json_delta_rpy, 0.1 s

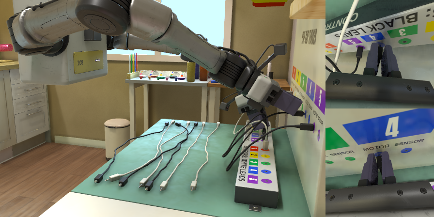R 734 -223 174, 89 -2 -45, -3 -100 0, 11. L 676 -31 69, 38 -28 -89, 59 81 0, 11. Base. Camera 628 -980 323, -26 94 -22, 96 27 1

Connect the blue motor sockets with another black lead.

{"right": {"position": {"x": 3.4, "y": -0.7, "z": 0.8}, "rotation": {"roll": 0.1, "pitch": -0.3, "yaw": 0.0}, "grip": 0.00}, "left": {"position": {"x": -0.5, "y": 0.8, "z": -3.8}, "rotation": {"roll": 0.3, "pitch": 0.4, "yaw": 0.0}, "grip": 0.00}}
